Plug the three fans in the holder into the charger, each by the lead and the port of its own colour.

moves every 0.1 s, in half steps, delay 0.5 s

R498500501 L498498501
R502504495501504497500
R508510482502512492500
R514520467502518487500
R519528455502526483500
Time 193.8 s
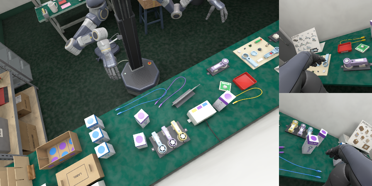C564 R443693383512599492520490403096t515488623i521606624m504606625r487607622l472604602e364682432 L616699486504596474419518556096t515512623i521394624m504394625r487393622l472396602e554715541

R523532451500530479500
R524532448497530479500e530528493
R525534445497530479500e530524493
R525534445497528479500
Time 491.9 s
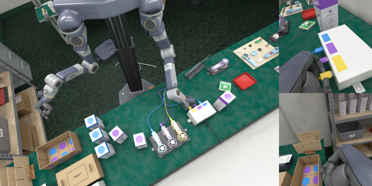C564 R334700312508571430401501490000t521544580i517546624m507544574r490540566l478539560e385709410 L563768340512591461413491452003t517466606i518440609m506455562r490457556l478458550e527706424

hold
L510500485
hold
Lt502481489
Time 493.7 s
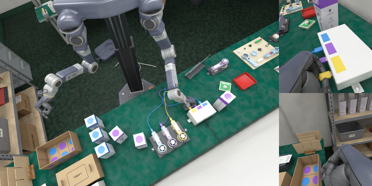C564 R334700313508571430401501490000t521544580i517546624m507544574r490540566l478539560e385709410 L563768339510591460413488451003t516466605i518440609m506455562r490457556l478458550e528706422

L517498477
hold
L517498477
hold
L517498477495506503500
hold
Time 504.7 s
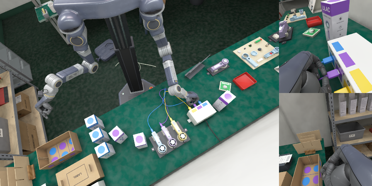C564 R334700313508571430401501490000t521544580i517546624m507544574r490540566l478539560e385709410 L572770349522588459412500452000t517463605i519446606m507457568r490459561l479460555e522708432

Lt501497499i500503500m500500498r500499498l500499498
L511498478m500499498r500499498
Lm500499498r500499498l500499498
Lm500499498r500499498l500499498
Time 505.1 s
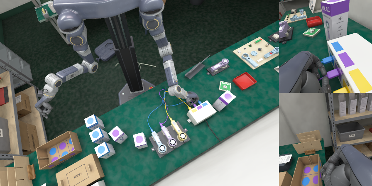C564 R334700313508571430401501490000t521544580i517546624m507544574r490540566l478539560e385709410 L572770349523589460412500452000t517463605i519446606m507456568r490459561l479460555e523707430

L510500481
L505500493500502500500t501500500i500500501m500500501r500500501l500500501
L498500505500500500500t501505501i499493502m500501505r500500504l501502504
L498502505t500509501i498489501m500501509r500502509l500501505
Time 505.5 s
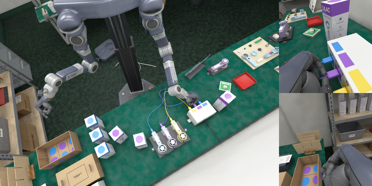C564 R334700313508570429401501490000t521544580i517546624m507544574r490540566l478539560e385709410 L572769349523589459413500451000t517463605i519446606m507456565r490458558l478459553e524707430

L498500505t500509502i499489501m500501505l500501503e504498503
L498486508t500507501m499500506l500500502
L493474513500500500500t501505501i500498500l500500502
L492462518t500503500
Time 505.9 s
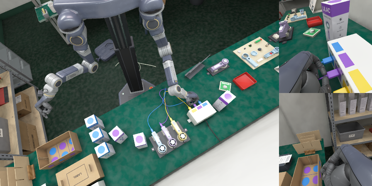C564 R334700313508571430401501490000t521544580i517546624m507544574r490540566l478539560e385709410 L572769349523588459413500452000t517463605i519445606m507455564r490458557l478458552e523708431

L490454519t500501500m500500501l500500502e499498523
L492456518t500499500e527490524
L493466517l501501502e539486522
L494476515e534486516
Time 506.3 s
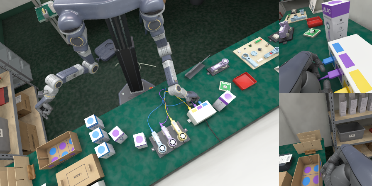C564 R334700312508571430401501490000t521544580i517546624m507544574r490540566l478539560e385709410 L571768349523588459412500452012t517472606i518434608m506457572r490459566l478460556e521708432

L496484509e524490510
L498492505e511496503
Le503500501
L499498503
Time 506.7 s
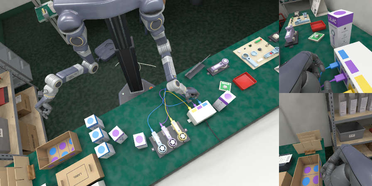C564 R334700312508571430401501490000t521544580i517546624m507544574r490540566l478539560e385709410 L569758353523588459413501451013t518473606i518434608m506457574r490459566l478460558e521707437

hold
hold
Lt500502504i499496506m500500504r500501501
Lt500513514i498484516m499495523r500504511l500501504
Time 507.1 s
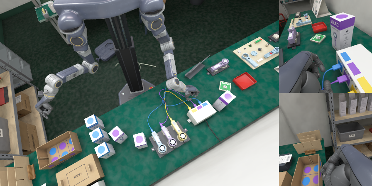C564 R334700312508571430401501490000t521544580i517546624m507544574r490540566l478539560e385709410 L569756355523588460413501451012t518472606i518434608m506457574r490459566l479461560e527705440

Lt499527518i499471517m498472544r498489540l501500525
Lt498534512i503470510m498448544r496453554l497477546
Lt498528503i502479501m499448527r497435542l492442540
Lt498515499i504490499m500462508r499444516l492439519
Lt499506499i503495499m500481501r501476501l496457497
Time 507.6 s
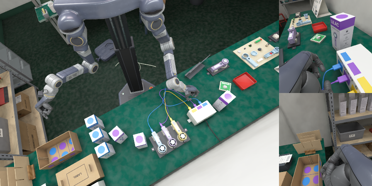C564 R334700312508571430401501490000t521544580i517546624m507544574r490540566l478539560e385709410 L568756355523588460413501451014t518473609i517431611m506457577r490460567l479461560e527705440

Lr501489498l500485494
Ll500493496
L500498500t500496501i500504501m500504500r500503499l501500500
L501486490501506502500t500489501i500512501m500512499r500512500l500506504e523492497
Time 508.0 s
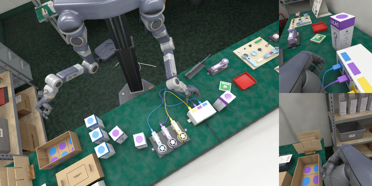C564 R334700312508571430401501490000t521544580i517546624m507544574r490540566l478539560e385709410 L568756355523588460413501451092t516509624i518398625m504406625r487411623l474425610e527705440

L505474479500516504500t500488501i500512501m500511500r500512500e545482498
L510468472502524508500t500487500i500512500m500512500r500512500e545480496
L512464468506526511500t500489500i500511500m500512500r500512500l500506503e541482491
L512466471508528511500t500488500i500512500m500512500r500512500l501510503
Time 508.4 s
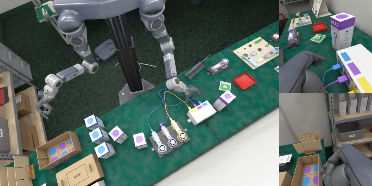C564 R334700312508571430401501490000t521544580i517546624m507544574r490540566l478539560e385709410 L569756355523588460413501451096t515512623i521394624m504394626r488394621l472397603e527705440

L511472478510530510500t500487500i500512500m500512500r500512500l501517502
L509476484509530509500t500496500i500501500m500501500r500504500l500509501
L509478488508530507500t501485498i500506499m500503499r500504500l500506500
L508482493506532506500t500498500i500503500m500505500r500502500l500502500
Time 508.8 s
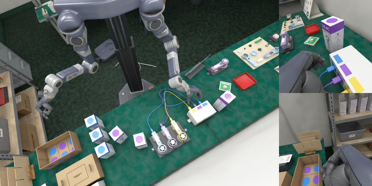C564 R334700312508571430401501490000t521544580i517546624m507544574r490540566l478539560e385709410 L570750350514590459407497463074t515497624i521409625m504408625r488409621l472404607e534702439

L507482496504532507500t500498500m500505500
L506484499503530505500t499502500i500500501m500501500e532472517
L507486501500530504500t500501500i500501500m500501500e531470520
L505488502498528505500
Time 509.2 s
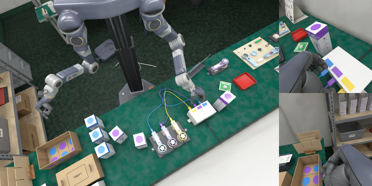C564 R334700312508571430401501490000t521544580i517546624m507544574r490540566l478539560e385709410 L571744345498593464402492484052t515486624i521419626m504418625r488421622l473419609e542698438

L503490501498522505500
L501494502499516503500
L501496502499510503500
hold
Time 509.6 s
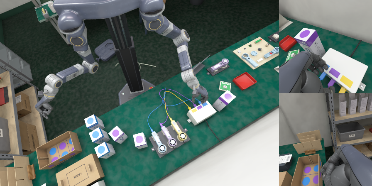C564 R334700312508571430401501490000t521544580i517546624m507544574r490540566l478539560e385709410 L572741344486594469401488508044t515482624i521423626m504422625r488423622l473421609e549692440

L501498502500502500500
hold
hold
hold
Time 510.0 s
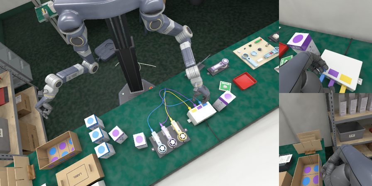C564 R334700312508571430401501490000t521544580i517546624m507544574r490540566l478539560e385709410 L573739344479593471404485523043t515482624i521424625m504423625r488423622l473421609e553688444

hold
hold
L496500502
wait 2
L499498503
hold
B500500504
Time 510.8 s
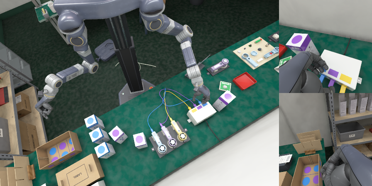C564 R334700312508571430401501490000t521544580i517546624m507544574r490540566l478539560e385709410 L573739344478593472404485525043t515482624i521424625m504423625r488423622l473421609e553687444

B500498515
B501497530
B502496545
B502495556
B502493564
B502493568
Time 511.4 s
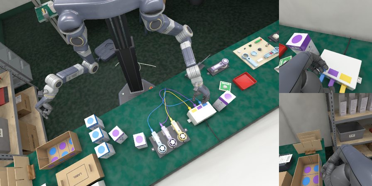C564 R335700312508571430401501489000t521544580i517546624m507544574r490540566l478539560e385709410 L573739344478593472404485525043t515482624i521424625m504423625r488423622l473421609e553687445

B503494569
B503494565
B502494557
B501496545
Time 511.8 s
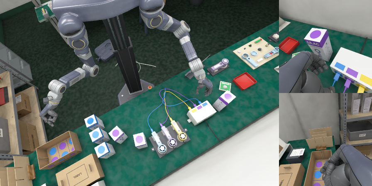C564 R350700298517571431403501477000t521544580i517546624m507544574r490540566l478539560e387709401 L582739360482593469402485512043t515482624i521424625m504423625r488423622l473421609e550687457

B501497531
B501498516
hold
hold
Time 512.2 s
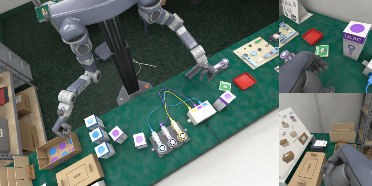C564 R378700279531571436410501457000t521544580i517546624m507544574r490540566l478539560e393709388 L592739388488593466402485492043t515482624i521424625m504423625r488423622l473421609e541687476

hold
hold
L499498503500502500500
L499496503498508501500
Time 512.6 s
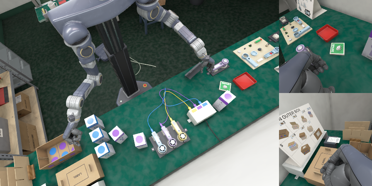C564 R393700272537571440414501448000t521544580i517546624m507544574r490540566l478539560e397709381 L595739402492593465403485482043t515482624i521424625m504423625r488423622l473421609e535687485

L501494502496516502500
L502492504496526505500
L501492506496532505500
L502492508494534506500
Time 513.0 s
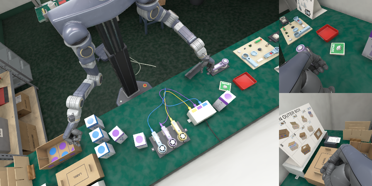C564 R393700272537571440414501448000t521544580i517546624m507544574r490540566l478539560e397709382 L595739402492593465403485482043t515482624i521424625m504423625r488423622l473421609e535687485

L503494510494536506500e522458520
L504494511494536506500
L502496512495534507500
L501498518497534506500
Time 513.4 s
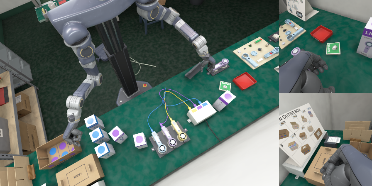C564 R393700272537571440414501448000t521544580i517546624m507544574r490540566l478539560e397709382 L596738402484592465402482497043t515482624i521424625m504423625r488423622l473421609e536684487

L499498523497536506500
L497500529497536506500
L497504531497536506500
L495508541498536505500e506496499
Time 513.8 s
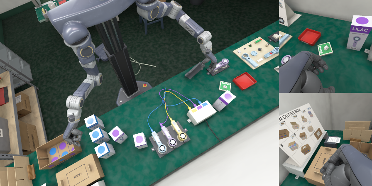C564 R393700272537571440414501448000t521544580i517546624m507544574r490540566l478539560e397709382 L596737404471590467406478524043t515482624i521424625m504423625r488423622l473421609e540676492

L495512549500534504500e504496500
L495510549499530503500e502498499
L494510544501526502500
L493510538501518502500
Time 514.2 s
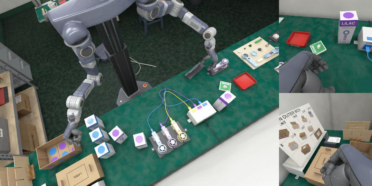C564 R393700272537571440414501448000t521544580i517546624m507544574r490540566l478539560e397709382 L596738410458587475417474549043t515482624i521424625m504423625r488423622l473421609e542672493

L495506528501512502500
L497502515
L497500504502502499500
hold
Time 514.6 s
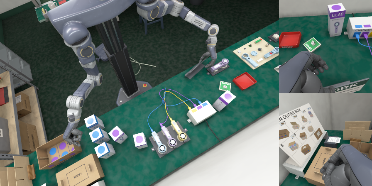C564 R393700272537571440414501448000t521544580i517546624m507544574r490540566l478539560e397709382 L595740420451586485431472567043t515482624i521424625m504423625r488423622l473421609e543672492

hold
L493506499
L488516500500502500500
L483524498
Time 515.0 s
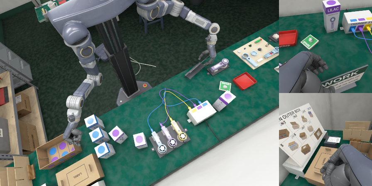C564 R393700272537571440414501448000t521544580i517546624m507544574r490540566l478539560e397709382 L594741425449585490437471572043t515482624i521424625m504423625r488423622l473421609e543672492

L478530498
L478528498
L483522498
L487516498
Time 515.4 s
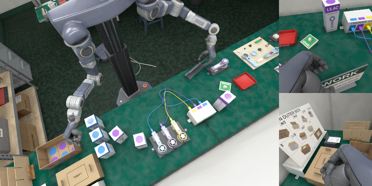C564 R393700272537571440414501448000t521544580i517546624m507544574r490540566l478539560e397709382 L594743425449585490437471572043t515482624i521424625m504423625r488423622l473421609e543672492

L491510500
L494504501
hold
hold
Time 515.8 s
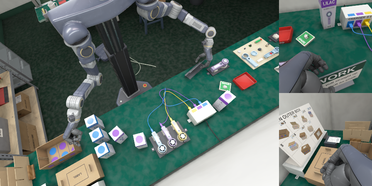C564 R393700272537571440414501448000t521544580i517546624m507544574r490540566l478539560e397709382 L590749425449585491438471573043t515482624i521424625m504423625r488423622l473421609e540676492

Lt500496500i500504500m500504500r500504500l500503500
Li500505500m500505500r500505500l500504500
Li500505500m500505500r500505500l500504500
Lt500496500i500505500m500505500r500505500l500504500
